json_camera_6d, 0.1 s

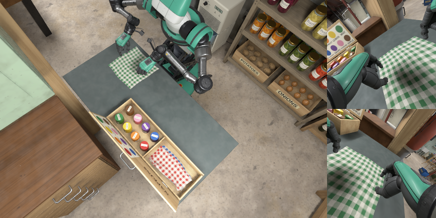R -269 -381 1438, -8 57 82, -70 55 -45, 21, tips 15 22 124, 15 72 125, 6 43 74, -10 40 66, -22 39 60. L -145 -252 1401, -27 36 89, 75 -51 43, 21, tips 15 -22 124, 15 -72 126, 7 -44 74, -10 -40 66, -21 -39 59. Base. Camera 1264, 5 -37 -93
{"right": {"position": [-0.269, -0.381, 1.438], "rotation": [0.708, 0.610, -0.357, -0.702, 0.550, -0.453], "gripper": 0.021, "thumb": [0.015, 0.022, 0.124], "index": [0.015, 0.072, 0.125], "middle": [0.006, 0.043, 0.074], "ring": [-0.010, 0.040, 0.066], "little": [-0.022, 0.039, 0.060]}, "left": {"position": [-0.145, -0.252, 1.401], "rotation": [-0.608, -0.783, 0.132, 0.746, -0.507, 0.433], "gripper": 0.021, "thumb": [0.015, -0.022, 0.124], "index": [0.015, -0.072, 0.126], "middle": [0.007, -0.044, 0.074], "ring": [-0.010, -0.040, 0.066], "little": [-0.021, -0.039, 0.059]}, "base": [0.000, 0.000, 0.000]}

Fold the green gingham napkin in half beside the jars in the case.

{"right": {"position": [-0.269, -0.381, 1.439], "rotation": [0.708, 0.610, -0.356, -0.702, 0.552, -0.449], "gripper": 0.021, "thumb": [0.015, 0.021, 0.124], "index": [0.015, 0.072, 0.125], "middle": [0.006, 0.043, 0.074], "ring": [-0.010, 0.040, 0.066], "little": [-0.021, 0.039, 0.059]}, "left": {"position": [-0.143, -0.250, 1.412], "rotation": [-0.608, -0.783, 0.133, 0.747, -0.507, 0.430], "gripper": 0.021, "thumb": [0.015, -0.022, 0.124], "index": [0.015, -0.072, 0.126], "middle": [0.006, -0.044, 0.074], "ring": [-0.010, -0.040, 0.065], "little": [-0.021, -0.039, 0.059]}, "base": [0.000, 0.000, 0.000]}
